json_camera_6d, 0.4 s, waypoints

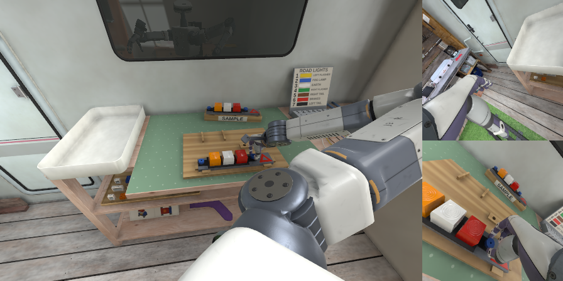R 187 64 715, 0 77 64, -13 -63 77, 9, tips 10 31 124, 20 64 126, 7 45 70, -10 41 62, -21 41 56. L -493 98 348, 0 78 63, 86 32 -40, 96, tips 15 12 123, 21 -106 124, 4 -106 125, -13 -107 122, -28 -104 102. Base. Head -59 39. Camera 552, 0 -78 -63
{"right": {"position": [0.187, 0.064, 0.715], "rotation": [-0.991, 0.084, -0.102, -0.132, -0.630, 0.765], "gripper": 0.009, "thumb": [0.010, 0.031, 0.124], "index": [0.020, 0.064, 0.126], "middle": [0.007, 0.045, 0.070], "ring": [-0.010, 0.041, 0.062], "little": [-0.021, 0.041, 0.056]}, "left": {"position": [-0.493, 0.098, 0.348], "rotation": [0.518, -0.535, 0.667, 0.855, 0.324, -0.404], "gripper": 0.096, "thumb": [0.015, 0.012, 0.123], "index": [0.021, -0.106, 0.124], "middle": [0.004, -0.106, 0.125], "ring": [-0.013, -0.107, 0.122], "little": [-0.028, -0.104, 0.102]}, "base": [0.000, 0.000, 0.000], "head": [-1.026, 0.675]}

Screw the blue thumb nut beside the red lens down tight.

{"right": {"position": [0.186, 0.064, 0.715], "rotation": [-0.991, 0.083, -0.102, -0.132, -0.630, 0.765], "gripper": 0.010, "thumb": [0.016, 0.029, 0.124], "index": [0.015, 0.067, 0.125], "middle": [0.007, 0.045, 0.069], "ring": [-0.010, 0.041, 0.062], "little": [-0.021, 0.041, 0.056]}, "left": {"position": [-0.493, 0.098, 0.348], "rotation": [0.518, -0.535, 0.667, 0.855, 0.324, -0.404], "gripper": 0.096, "thumb": [0.015, 0.012, 0.123], "index": [0.021, -0.106, 0.124], "middle": [0.004, -0.106, 0.125], "ring": [-0.013, -0.107, 0.122], "little": [-0.028, -0.104, 0.102]}, "base": [0.000, 0.000, 0.000], "head": [-1.026, 0.676]}
